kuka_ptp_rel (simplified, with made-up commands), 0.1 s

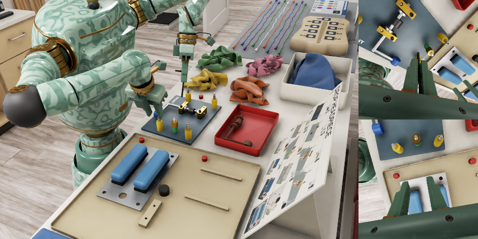R joints 114 57 -96 130 -101 85 -44, 401 -158 157, 0 32 -95, 100 0 0, 30. L joints 124 33 -103 121 -93 73 -90, 410 41 181, 1 -31 -95, 45 -85 28, 4. Torso joints 241. Base. Camera 881 -895 737, -39 72 -57, 90 44 -6

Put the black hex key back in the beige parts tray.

R: PTP_REL {A1 -4.05, A2 -1.20, A3 2.99, A4 -2.40, A5 3.74, A6 -6.37, A7 -0.34}
L: PTP_REL {A1 -3.97, A2 2.02, A3 2.00, A4 -0.80, A5 1.21, A6 -5.13, A7 -8.40}
L: GRIP(0.1)
